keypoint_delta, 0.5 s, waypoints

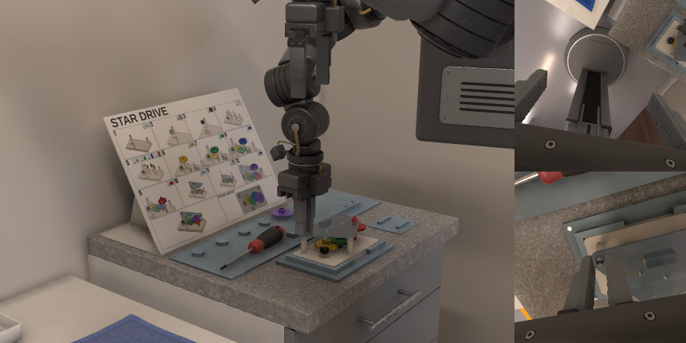R 89 524 1377, 0 100 0, 65 0 76, 13. L 80 199 1131, 0 100 0, 37 0 93, 110. Camera 593, 0 29 96, 100 0 0

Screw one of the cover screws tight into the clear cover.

R501500500537499497461499504 L500500500
